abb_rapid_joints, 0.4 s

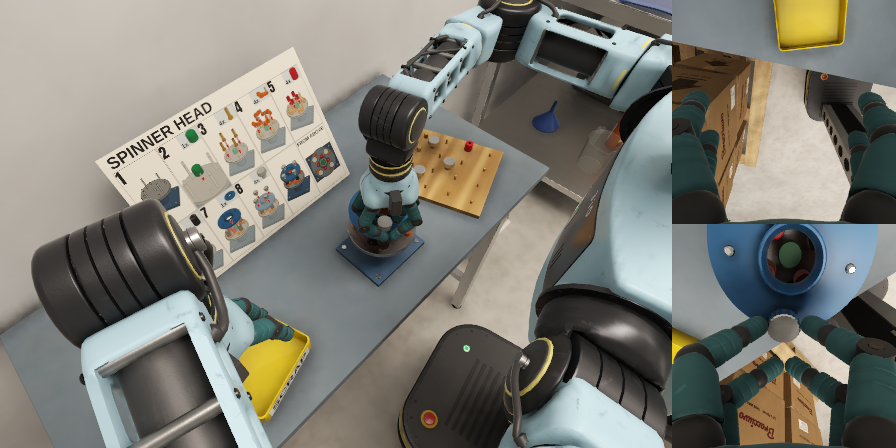R joints 91 11 -85 101 95 -91 -131, 358 60 165, -5 6 -100, -74 -67 0, 25, tips 18 -20 130, 19 21 131, -19 8 126, -19 -8 126. L joints 15 112 8 113 -60 102 -65, 351 390 316, 0 0 -100, 0 -100 0, 112, tips 19 66 131, 19 -66 131, -19 -66 131, -19 66 131. Torso joints 663. Base. Camera 184 406 739, 36 -44 -82, -82 -57 -5
T_ROB_R: MoveAbsJ [91.4,10.5,-85.4,101.5,95.1,-91.0,-130.8], vmax, fine, tool0;
T_ROB_R: g_MoveTo 24.9;
T_ROB_R: Set_thumb [18.5,-20.0,129.9];
T_ROB_R: Set_index [18.6,21.1,130.7];
T_ROB_R: Set_middle [-18.6,8.4,126.4];
T_ROB_R: Set_ring [-18.6,-8.0,126.1];
T_ROB_L: MoveAbsJ [14.6,112.2,8.0,112.9,-60.5,101.7,-65.4], vmax, fine, tool0;
T_ROB_L: g_MoveTo 111.7;
T_ROB_L: Set_thumb [18.6,66.1,131.1];
T_ROB_L: Set_index [18.6,-66.1,131.0];
T_ROB_L: Set_middle [-18.6,-66.1,131.0];
T_ROB_L: Set_ring [-18.6,66.1,131.0];
Set_torso [663.2];
Set_base [0.0,0.0,0.0];

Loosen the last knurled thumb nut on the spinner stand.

T_ROB_R: MoveAbsJ [94.0,11.7,-87.7,103.3,92.3,-87.6,-63.8], vmax, fine, tool0;
T_ROB_R: g_MoveTo 27.5;
T_ROB_R: Set_thumb [18.5,-22.3,130.9];
T_ROB_R: Set_index [18.6,22.0,130.6];
T_ROB_R: Set_middle [-18.6,20.3,130.6];
T_ROB_R: Set_ring [-18.6,-19.9,130.4];
T_ROB_L: MoveAbsJ [14.8,112.0,7.7,113.1,-60.7,101.6,-65.3], vmax, fine, tool0;
Set_torso [664.8];
